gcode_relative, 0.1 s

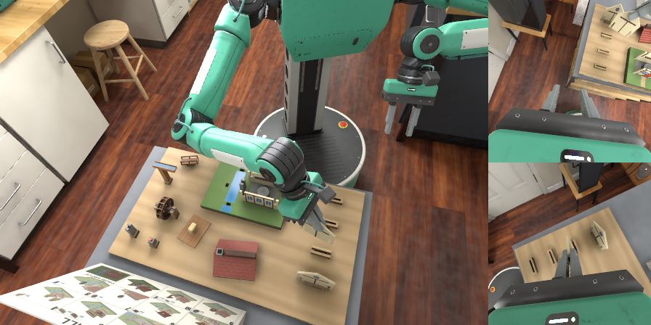R 697 -173 143, 33 38 -87, 76 -65 1, 4. L 494 77 186, 50 -19 -85, -34 -94 0, 40. Camera 987 -314 848, -57 -1 -82, 11 99 -9

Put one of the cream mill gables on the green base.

T1 G91 G1 X-12.0 Y-6.4 Z6.4 A0.0 B-0.2 C-6.9 S0.0
T2 G91 G1 X0.0 Y-0.1 Z0.0
